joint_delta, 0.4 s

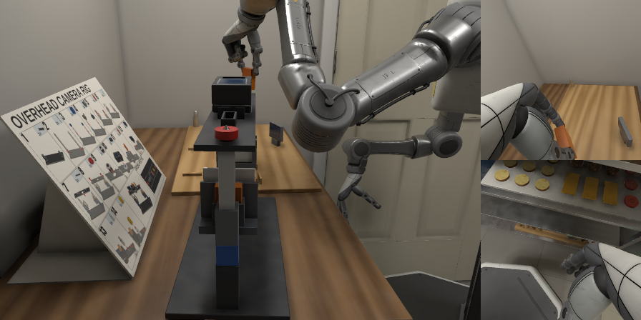R joints 2 14 -33 97 -155 87 -162, 300 -20 556, -62 1 -78, 73 36 -58, 104, tips 9 -10 133, 25 112 135, 7 113 135, -11 113 131. L joints 31 58 7 127 78 -96 40, 556 329 1071, -5 -28 -96, -97 24 -2, 20, tips 14 -23 134, 16 -69 135, 7 -49 67, -11 -47 60. Torso joints 670. Base. Camera 7 1220 1177, 51 -79 -33, -84 -54 0

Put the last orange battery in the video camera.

R500500500499500499499500t500500500i500500500r500500500 L392596647507558499536485t501478495i504521493m500500501r500501500 B500500500
